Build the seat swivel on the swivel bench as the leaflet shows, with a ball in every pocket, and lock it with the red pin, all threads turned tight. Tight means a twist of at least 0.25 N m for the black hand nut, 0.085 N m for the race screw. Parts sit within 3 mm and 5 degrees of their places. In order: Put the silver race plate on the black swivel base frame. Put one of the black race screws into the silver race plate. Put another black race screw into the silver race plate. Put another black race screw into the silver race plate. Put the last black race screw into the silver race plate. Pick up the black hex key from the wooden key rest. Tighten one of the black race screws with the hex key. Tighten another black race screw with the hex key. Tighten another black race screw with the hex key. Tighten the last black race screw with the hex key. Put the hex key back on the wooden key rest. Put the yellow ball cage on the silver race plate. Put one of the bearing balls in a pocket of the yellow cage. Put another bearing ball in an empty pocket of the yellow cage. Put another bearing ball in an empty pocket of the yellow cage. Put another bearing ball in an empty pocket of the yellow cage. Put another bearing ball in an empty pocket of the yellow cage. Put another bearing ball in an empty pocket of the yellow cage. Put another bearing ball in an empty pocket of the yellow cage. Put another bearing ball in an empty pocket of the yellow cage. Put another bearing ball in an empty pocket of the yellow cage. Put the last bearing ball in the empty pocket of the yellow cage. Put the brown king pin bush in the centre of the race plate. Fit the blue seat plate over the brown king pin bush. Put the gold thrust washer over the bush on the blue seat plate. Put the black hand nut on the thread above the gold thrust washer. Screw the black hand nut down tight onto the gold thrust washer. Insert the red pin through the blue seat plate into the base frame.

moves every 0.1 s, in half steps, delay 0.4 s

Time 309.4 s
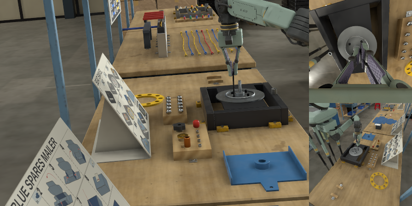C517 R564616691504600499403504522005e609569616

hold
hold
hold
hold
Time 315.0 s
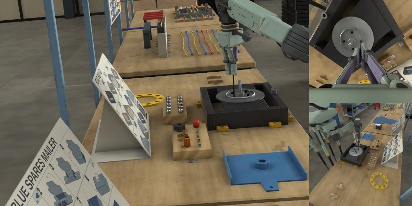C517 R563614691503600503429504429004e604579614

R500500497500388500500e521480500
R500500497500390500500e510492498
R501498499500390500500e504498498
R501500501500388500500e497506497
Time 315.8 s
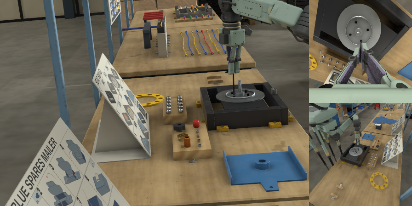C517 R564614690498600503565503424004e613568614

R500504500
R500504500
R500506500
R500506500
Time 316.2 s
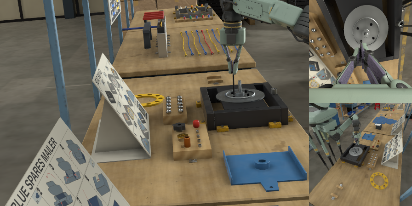C517 R564614690497600501597503475004e613567614

R500504500
hold
hold
R500502500499514501500
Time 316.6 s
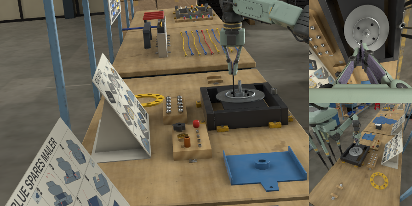C517 R564615690497600501597503476004e613568614

R500502500499530501500
R500502500500538500500
R499502499500538500500
R499502499499536499500
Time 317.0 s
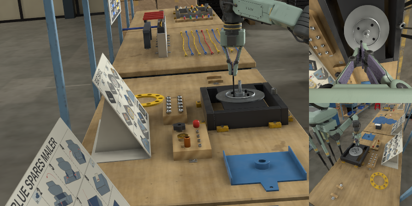C517 R564615690496600501595504469004e613569614

R500502500499536499500
R500502500500538500500
R500500500500538500500
R500500500500538500500
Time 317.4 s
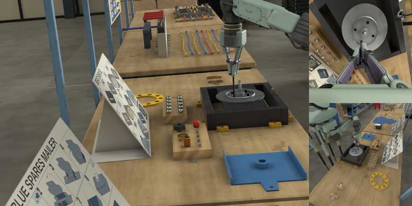C517 R564615690497600502582504444004e610574613

R499500501500536500500e496504502
R499500501500536500500e506486503
R500500500499536499500
R500500500500488500500e496508499
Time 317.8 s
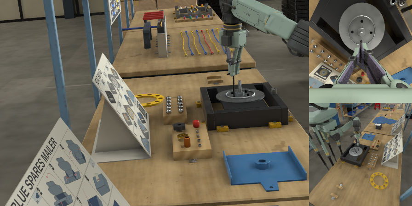C517 R564615690497600503563504423004e608578612

hold
R500500500500488500500
hold
hold
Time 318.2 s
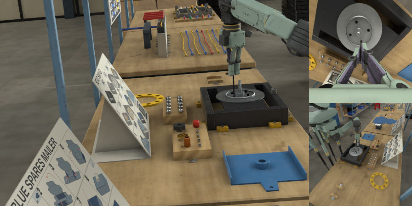C517 R563615690498600503556504417004e608578613

R501498499500494500500
R503498500500488500500
R501498501
R500496500
R500494500
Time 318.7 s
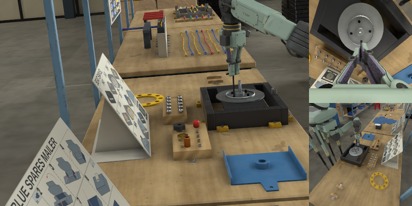C517 R563615690498600503562504421004e608578612

R500492500
R500490500
R500488500500492500500
R503492500500454500500
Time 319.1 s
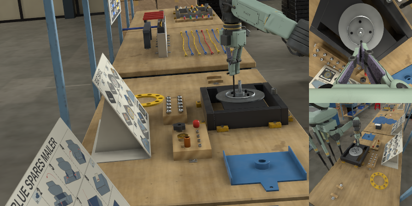C517 R564615690498600503564504424004e608577613

R507498501500414500500
R513500501500398500500e530456505
R517500502500392500500e520472505
R520500502500394500500e510488501
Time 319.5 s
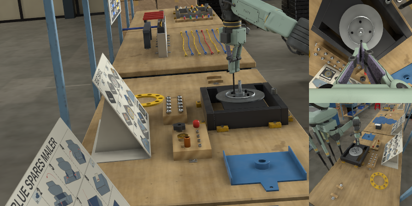C517 R564612690497600503575504434004e609574613

R523500504500394500500e503498500
R524500506500392500500e500498500
R526500504500394500500e504494501
R526498504500394500500e506490503
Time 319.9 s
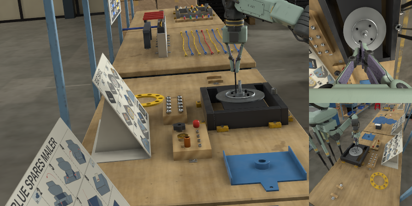C517 R567613691496600500600504497004e614567614

R523500504501394499500e503494503
R520500505501392499500e501496501
R517500505500392500500e496502502
R513500504499392499500e496500502
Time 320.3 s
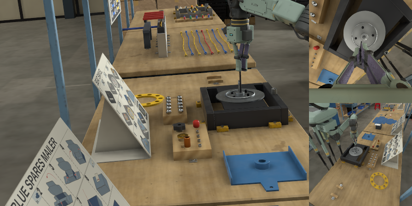C517 R572612692497600497571504570004e615565614

R509500502500392500500e500496503
R503500503500392500500e501496501
R499500501500392500500e500500500
R497500500500390500500e496508499
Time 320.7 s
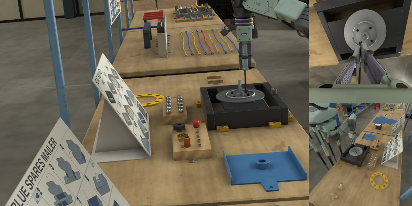C517 R576612693500600496499504600004e615565615

R497500500500392500500e506496500
R500500500500394500500e510494498
R500500500500398500500e518484500
R500500500500436500500
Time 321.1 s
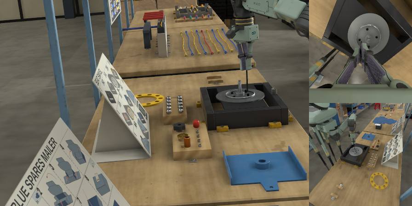C517 R577612693503600497426504568004e615565615

R500500500500476500500
hold
hold
hold
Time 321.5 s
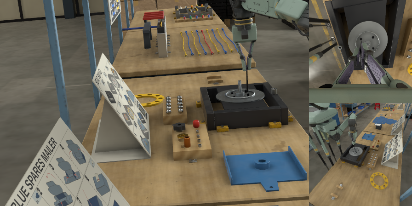C517 R577613693504600500400504500004e618562615

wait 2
R500500492
R501500484
R499502489
R498504496
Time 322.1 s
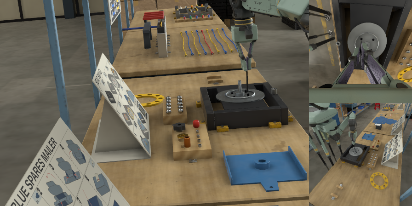C517 R577613693504600500400504496004e619562615

R500506500
hold
R500502500
hold
